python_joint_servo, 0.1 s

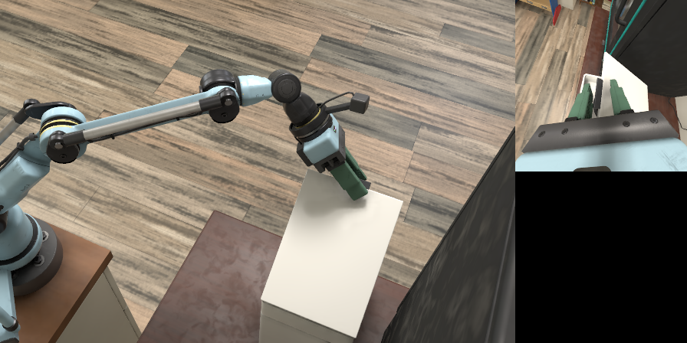R joints 10 47 80 -36 58 -159, 614 -216 1116, 43 -58 -69, -45 -80 40, 34. Camera 268 -618 1863, 22 53 -82, 93 -35 2
arm.servo_j([0.174, 0.828, 1.390, -0.623, 1.019, -2.780])
arm.gripper.move(0.034)

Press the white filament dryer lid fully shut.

arm.servo_j([0.116, 0.912, 1.518, -0.734, 1.083, -2.843])
